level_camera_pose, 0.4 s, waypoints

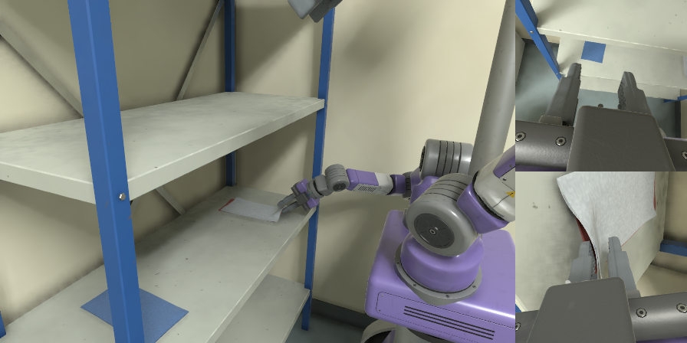R 102 525 1165, -73 61 32, -56 -79 24, 18. L 64 -54 490, -66 67 34, 46 0 89, 43. Camera 1179, 1 32 95, 100 -2 0
R526631541427561532444421524018 L516486373434567534546500589043

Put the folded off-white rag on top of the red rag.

R541629539426560532445420524026 L516487373
